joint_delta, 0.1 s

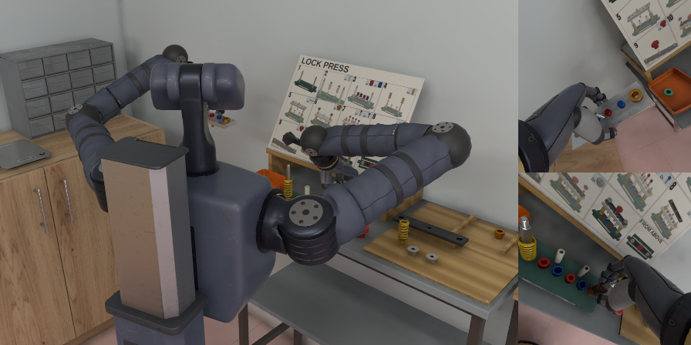R joints 115 38 -107 125 -111 87 -75, 481 -127 880, 0 0 -100, 95 -30 0, 18, tips 15 28 124, 24 62 125, 6 61 125, -10 40 66, -21 39 59. L joints 102 58 -77 85 87 -77 12, 610 326 1001, 0 0 -100, -96 29 0, 49, tips 15 -14 125, 24 -79 126, 7 -79 125, -10 -42 56, -22 -42 51. Torso joints 526. Base. Camera -777 -562 1561, 81 42 -42, 46 -89 -1

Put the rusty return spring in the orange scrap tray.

R500501500501500500501483t501514496i499495499m500495498r500500497l500500497 L502500501500500498501485t504457486i498523495m499522493r500500500l501501500 B500500500
